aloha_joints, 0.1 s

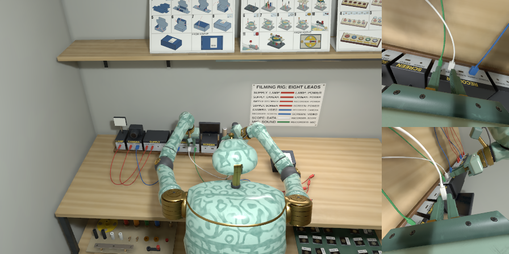R joints 84 9 -43 66 105 -78 78, 688 50 169, 23 83 -50, 16 48 86, 10. L joints 91 22 -44 60 97 -126 66, 715 241 112, 24 -6 -97, 4 100 -5, 23. Torso joints 186. Base. Camera -773 37 1262, 82 11 -57, 10 -99 -4
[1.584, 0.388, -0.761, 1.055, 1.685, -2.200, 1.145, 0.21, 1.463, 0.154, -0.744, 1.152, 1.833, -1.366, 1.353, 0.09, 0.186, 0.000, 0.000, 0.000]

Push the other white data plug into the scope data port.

[1.594, 0.381, -0.711, 1.171, 1.860, -2.231, 1.222, 0.21, 1.463, 0.153, -0.744, 1.150, 1.832, -1.366, 1.352, 0.00, 0.186, 0.000, 0.000, 0.000]
